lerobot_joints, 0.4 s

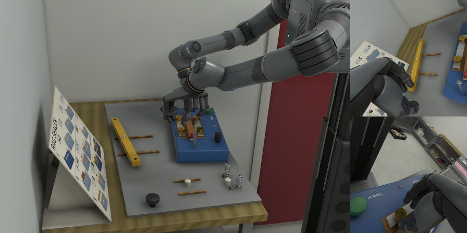R joints 25 44 -41 104 86 -84 -80, 431 -128 108, 1 0 -100, -56 83 -1, 28, tips 16 24 124, 26 69 124, 6 69 124, -13 40 67. L joints 62 78 -90 125 40 -33 51, 520 153 208, 0 0 -100, -82 57 0, 28, tips 17 -24 124, 26 -69 124, 6 -69 124, -13 -40 67. Torso joints 851. Base. Camera 591 1430 840, -4 -90 -44, -100 3 3
{"right_j1.pos": 24.8, "right_j2.pos": 44.4, "right_j3.pos": -40.8, "right_j4.pos": 104.2, "right_j5.pos": 85.5, "right_j6.pos": -84.0, "right_j7.pos": -79.7, "right_grip.pos": 30, "right_thumb_x.pos": 16.2, "right_thumb_y.pos": 24.1, "right_thumb_z.pos": 123.8, "right_index_x.pos": 25.5, "right_index_y.pos": 68.8, "right_index_z.pos": 124.5, "right_middle_x.pos": 5.6, "right_middle_y.pos": 69.2, "right_middle_z.pos": 124.4, "right_ring_x.pos": -13.1, "right_ring_y.pos": 40.1, "right_ring_z.pos": 66.5, "left_j1.pos": 62.0, "left_j2.pos": 78.3, "left_j3.pos": -90.1, "left_j4.pos": 124.8, "left_j5.pos": 40.2, "left_j6.pos": -33.0, "left_j7.pos": 51.3, "left_grip.pos": 29, "left_thumb_x.pos": 16.5, "left_thumb_y.pos": -24.4, "left_thumb_z.pos": 123.5, "left_index_x.pos": 25.5, "left_index_y.pos": -68.9, "left_index_z.pos": 124.5, "left_middle_x.pos": 5.6, "left_middle_y.pos": -69.2, "left_middle_z.pos": 124.5, "left_ring_x.pos": -13.1, "left_ring_y.pos": -40.2, "left_ring_z.pos": 66.5, "t1.pos": 850.6, "forward.pos": 0.0, "left.pos": 0.0, "turn_left.pos": 0.0}

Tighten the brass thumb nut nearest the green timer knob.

{"right_j1.pos": 25.1, "right_j2.pos": 44.0, "right_j3.pos": -41.2, "right_j4.pos": 103.3, "right_j5.pos": 85.5, "right_j6.pos": -84.3, "right_j7.pos": -80.2, "right_grip.pos": 29, "right_thumb_x.pos": 15.6, "right_thumb_y.pos": 23.8, "right_thumb_z.pos": 123.5, "right_index_x.pos": 25.7, "right_index_y.pos": 68.7, "right_index_z.pos": 124.5, "right_middle_x.pos": 5.6, "right_middle_y.pos": 69.5, "right_middle_z.pos": 124.5, "right_ring_x.pos": -13.3, "right_ring_y.pos": 39.9, "right_ring_z.pos": 65.9, "left_j1.pos": 62.0, "left_j2.pos": 78.3, "left_j3.pos": -90.1, "left_j4.pos": 124.8, "left_j5.pos": 40.3, "left_j6.pos": -33.0, "left_j7.pos": 51.2, "left_grip.pos": 29, "left_thumb_x.pos": 16.4, "left_thumb_y.pos": -23.8, "left_thumb_z.pos": 123.5, "left_index_x.pos": 25.2, "left_index_y.pos": -69.4, "left_index_z.pos": 124.5, "left_middle_x.pos": 5.6, "left_middle_y.pos": -69.4, "left_middle_z.pos": 124.5, "left_ring_x.pos": -13.2, "left_ring_y.pos": -40.5, "left_ring_z.pos": 66.1, "t1.pos": 850.5, "forward.pos": 0.0, "left.pos": 0.0, "turn_left.pos": 0.0}
